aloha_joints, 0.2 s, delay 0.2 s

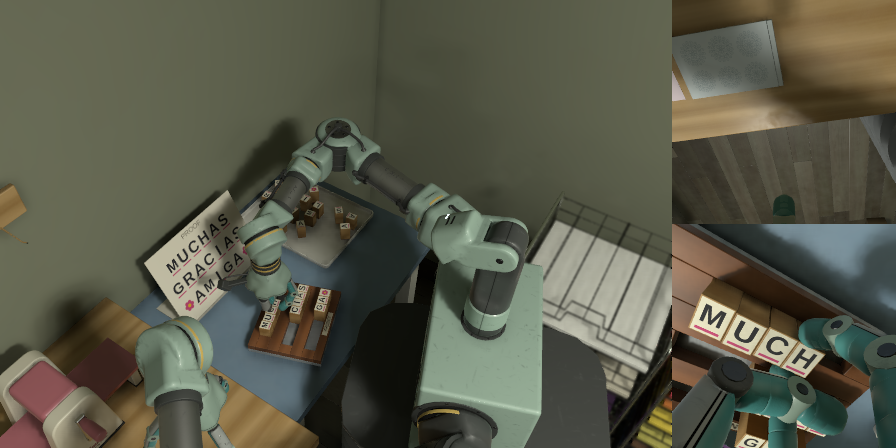R joints 98 37 -98 116 -119 104 -44, 436 -152 54, 0 -2 -100, 0 -100 2, 28, tips 0 27 106, 17 9 147, -18 9 147. L joints 126 46 -100 111 -102 120 -67, 411 227 248, 0 0 -100, 0 -100 0, 142, tips 0 82 147, 71 -41 147, -71 -41 147. Torso joints 254. Base. Camera 119 580 1161, 16 -66 -73, -97 -23 0
[2.205, 0.811, -1.738, 1.934, -1.779, 2.095, -1.167, 1.00, 0.000, 0.082, 0.147, 0.071, -0.041, 0.147, -0.071, -0.041, 0.147, 1.702, 0.646, -1.703, 2.028, -2.075, 1.810, -0.762, 0.20, 0.000, 0.027, 0.106, 0.017, 0.009, 0.147, -0.018, 0.009, 0.147, 0.254, 0.000, 0.000, 0.000]

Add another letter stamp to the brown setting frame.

[2.204, 0.811, -1.738, 1.934, -1.779, 2.095, -1.167, 1.00, 0.000, 0.082, 0.147, 0.071, -0.041, 0.147, -0.071, -0.041, 0.147, 1.701, 0.647, -1.703, 2.028, -2.076, 1.809, -0.762, 0.25, 0.000, 0.027, 0.105, 0.024, 0.013, 0.147, -0.025, 0.013, 0.147, 0.254, 0.000, 0.000, 0.000]
